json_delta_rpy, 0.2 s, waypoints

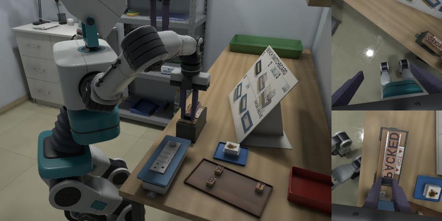R 351 -267 101, 0 0 -100, 72 -69 0, 27. L 367 69 340, 0 0 -100, 0 -100 0, 128. Base. Camera -47 -1021 595, 33 81 -49, 93 -38 1

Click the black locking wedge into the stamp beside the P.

{"right": {"position": {"x": 0.3, "y": -0.5, "z": -6.8}, "grip": 0.12}, "left": {"position": {"x": 0.0, "y": 0.2, "z": -0.1}}}
